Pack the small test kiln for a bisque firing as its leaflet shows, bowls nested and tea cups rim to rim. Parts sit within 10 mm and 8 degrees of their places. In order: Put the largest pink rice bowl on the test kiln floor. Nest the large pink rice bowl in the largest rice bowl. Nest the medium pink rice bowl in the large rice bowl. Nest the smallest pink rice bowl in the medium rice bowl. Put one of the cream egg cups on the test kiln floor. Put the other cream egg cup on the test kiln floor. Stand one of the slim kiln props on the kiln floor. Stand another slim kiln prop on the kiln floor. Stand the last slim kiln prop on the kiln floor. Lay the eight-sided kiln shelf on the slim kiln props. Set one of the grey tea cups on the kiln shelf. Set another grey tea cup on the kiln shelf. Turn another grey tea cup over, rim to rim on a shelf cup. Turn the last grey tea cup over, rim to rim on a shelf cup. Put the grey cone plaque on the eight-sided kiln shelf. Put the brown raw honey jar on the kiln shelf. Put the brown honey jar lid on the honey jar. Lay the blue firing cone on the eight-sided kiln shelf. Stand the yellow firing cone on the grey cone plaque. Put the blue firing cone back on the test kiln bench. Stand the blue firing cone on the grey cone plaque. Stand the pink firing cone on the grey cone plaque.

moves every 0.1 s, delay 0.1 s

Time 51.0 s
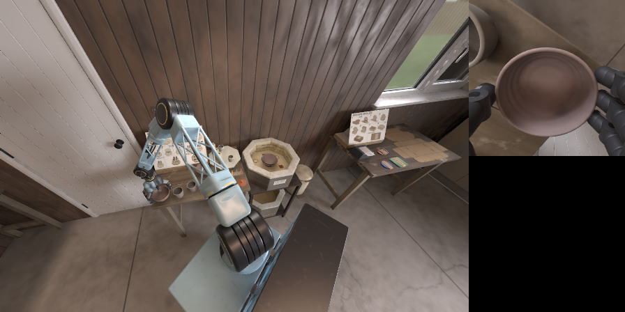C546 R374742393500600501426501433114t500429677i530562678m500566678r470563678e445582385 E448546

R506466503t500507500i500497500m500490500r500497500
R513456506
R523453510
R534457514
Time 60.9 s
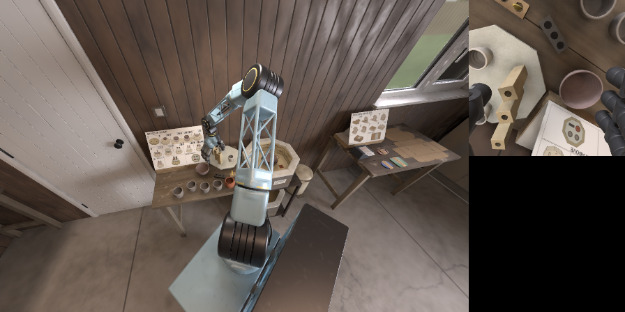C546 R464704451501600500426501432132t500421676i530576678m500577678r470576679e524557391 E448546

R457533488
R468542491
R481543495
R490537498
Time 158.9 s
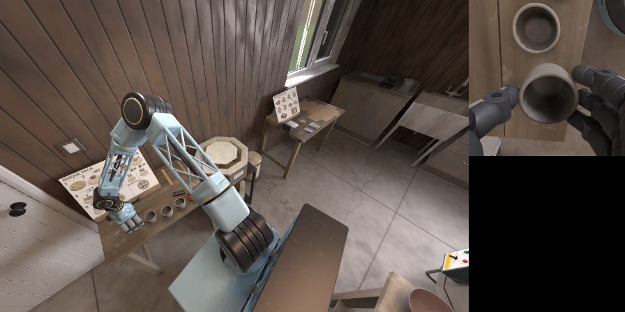C546 R361723339500600500568501427064t500457676i530536678m500544679r470537678e431568365 E448546

R527476544499492499500
R528483547500491500500
R530488548500491500500
R530491548500491500500
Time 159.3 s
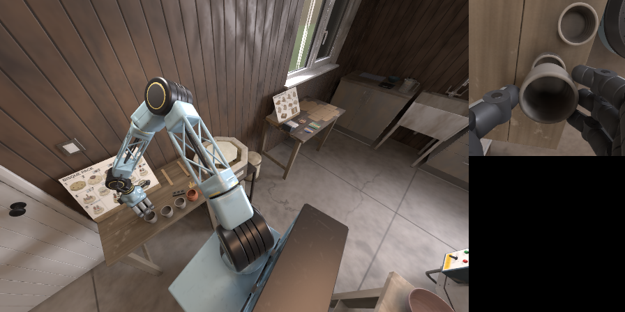C546 R372713357500600500576500435064t500457676i530536678m500544679r470537678e448561375 E448546

R529494549500491499500
R529497550500491499500
R529499549500491500500
R530500549500491500500
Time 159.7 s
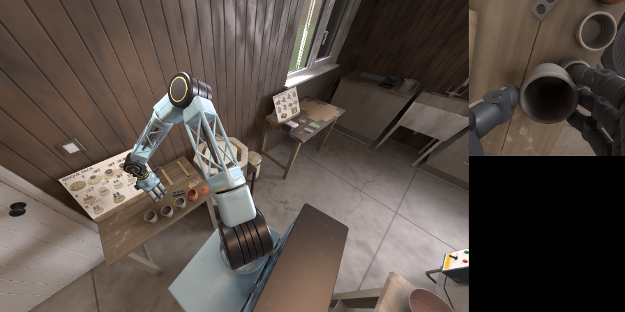C546 R384711377500600500584500446064t500457676i530536678m500544679r470537678e464561384 E448546

R531501549501491500500
R530502549501492500500
R530502549500492500500
R530501549500491500500
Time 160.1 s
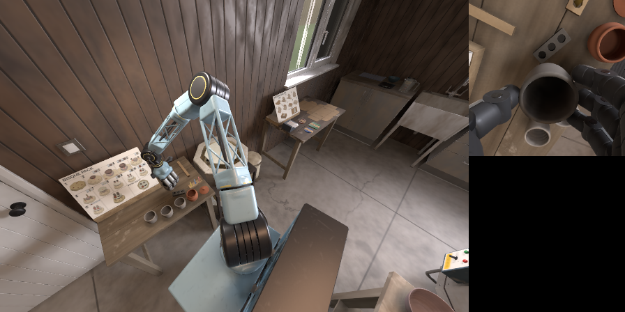C546 R396712397500600500590500457064t500457676i530536678m500544679r470537678e479563391 E448546

R530501549500491500500
R529501549501491500500
R529502549501491499500
R530501549501491500500
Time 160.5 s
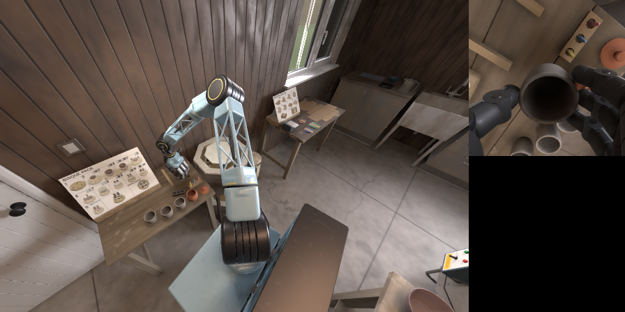C546 R408712417500600500595500469064t500457676i530536678m500544679r470537678e493568397 E448546

R530501548500491500500
R530501549500491500500
R529502549501491500500
R530502549501491500500
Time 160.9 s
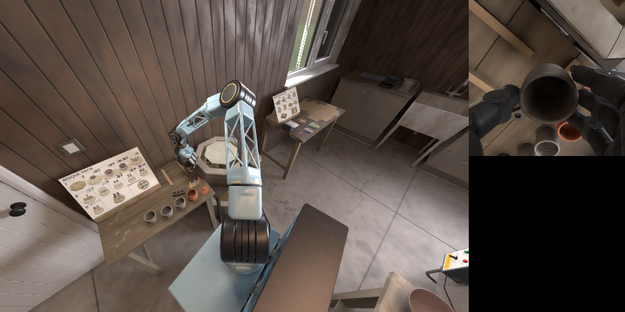C546 R421713437500600499598500482064t500457676i530536678m500544679r470537678e505575402 E448546

R531501548501492500500
R530501549501492500500
R529502548500491500500
R529501549500491500500
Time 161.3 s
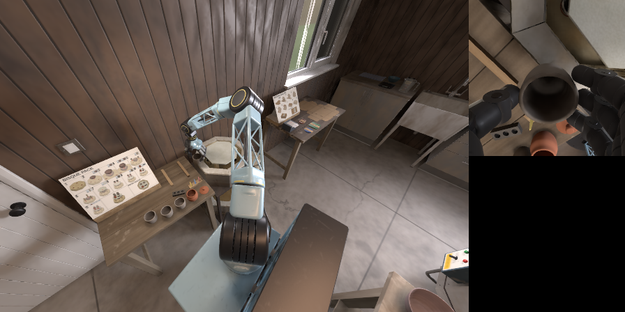C546 R433714457500600500600500495064t500457676i530536678m500544679r470537678e515582405 E448546

R530501548501491499500
R531501549501491499500
R529502547501491500500
R527502545501492500500
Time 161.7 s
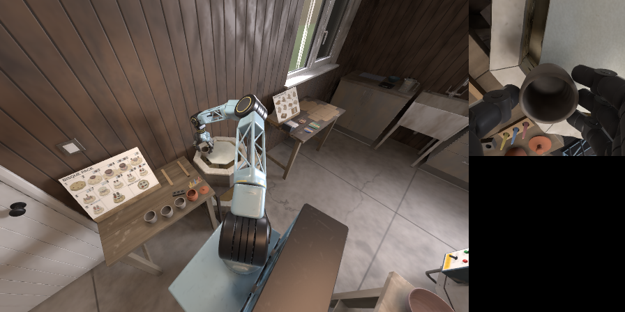C546 R445715477500600499600500508064t500457676i530536678m500544679r470537678e521592408 E448546

R523501538501493500500
R517500528501495500500
R511500517501497500500
hold
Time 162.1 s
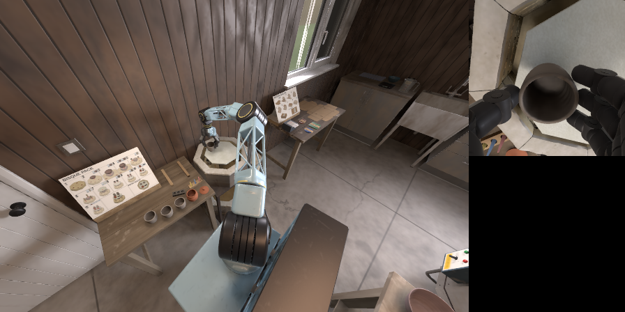C546 R454715491499600499599501517064t500458676i530536678m500544679r470537678e523601410 E448546

hold
R499499500
hold
R500500500
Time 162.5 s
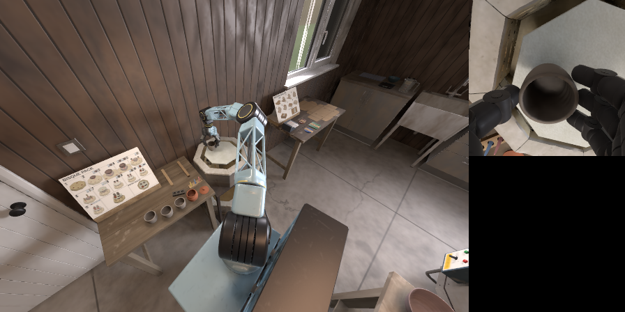C546 R454715493500600500598500517064t500458676i530536678m500544679r470537678e523602410 E448546

R500501499
R500503500500500499500
R501505501
R501506501499500499500
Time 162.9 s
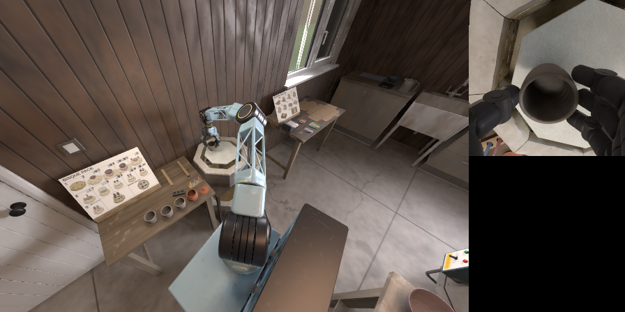C546 R454716493500600500598500518064t500458676i530536678m500544679r470537678e522602411 E448546

R501505501
R500504500
R499505500
R500506500
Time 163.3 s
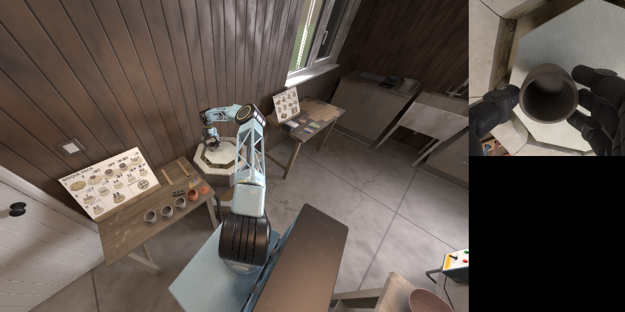C546 R455719493501600499598499517064t500458676i530536678m500544679r470537678e521604411 E448546

R500506500
R500505499
R500499499
hold
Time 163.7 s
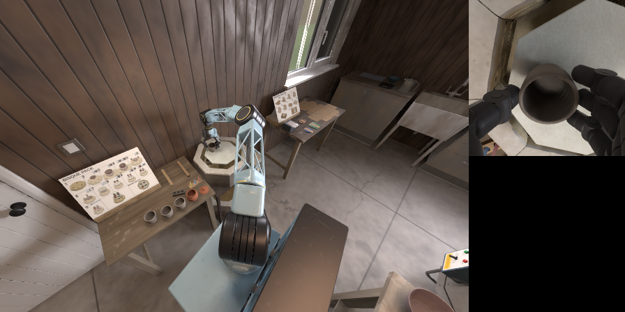C546 R455720493501600499598499517064t500458676i530536678m500544678r470537678e521606411 E448546

hold
hold
hold
hold
Rt500504500m500493499r500499500
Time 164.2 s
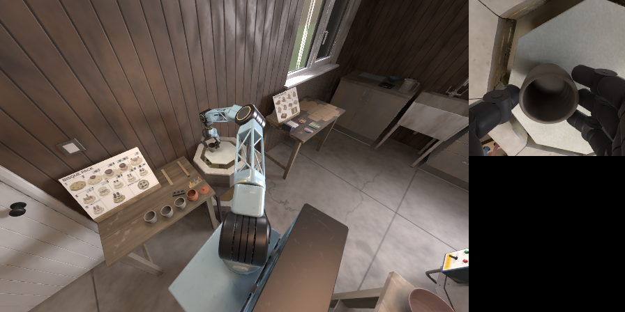C546 R455720493501600499598499517064t500457676i530536678m500545679r470536678e521605411 E448546

Rt500501500m500498500r500499500
Rt500499500m500501500r500501500
Ri500501500
Rt500499500i500502500m500501500r500502500
Rt500499500m500501500r500502500
Rt500496500i500504500m500504500r500504500
Rt500492500i500510500m500507500r500510500
Rt500490500i500513500m500509499r500513500
Ri500512500r500511500
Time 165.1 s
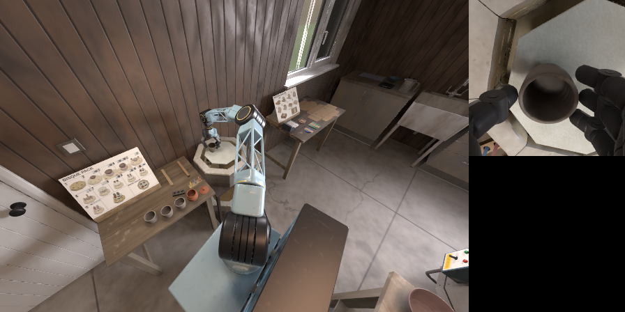C546 R455720493501600499598499517076t500452676i530543678m500551679r470543678e521605411 E448546

Rm500503499r500507500
Rm500499500
R500497500
R499485498m500498500
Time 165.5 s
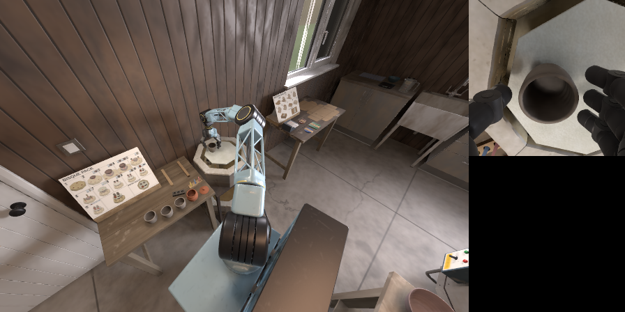C546 R455720493501600499598499517086t500446676i530552678m500555678r470552678e521605411 E448546

R496472494500498500500
R488465482500495500500m500499500
R481467469500491500500
R474476459500488500500
